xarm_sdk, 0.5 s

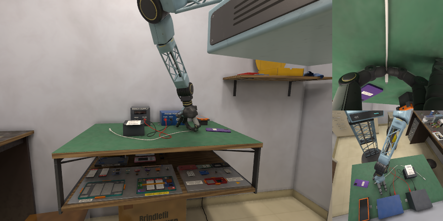R 747 -106 825, 11 -27 -96, 98 16 7, 1, tips 0 -15 158, 30 122 160, 0 9 161, -30 125 157. Camera -81 423 1076, 92 -38 -12, -38 -92 1
arm.set_servo_cartesian([747.3, -105.9, 825.4, 175.8, 16.7, 98.0])
arm.set_gripper_position(3)
arm.move_thumb(0.0, -15.3, 157.5)
arm.move_index(30.3, 121.9, 159.6)
arm.move_middle(0.0, 8.5, 160.8)
arm.move_ring(-30.3, 124.5, 156.8)

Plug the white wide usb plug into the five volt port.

arm.set_servo_cartesian([748.2, -105.4, 822.5, 175.6, 16.7, 98.0])
arm.set_gripper_position(0)
arm.move_thumb(0.0, -8.4, 153.5)
arm.move_index(30.3, 110.9, 168.5)
arm.move_middle(0.0, -4.5, 152.8)
arm.move_ring(-30.3, 112.0, 167.1)
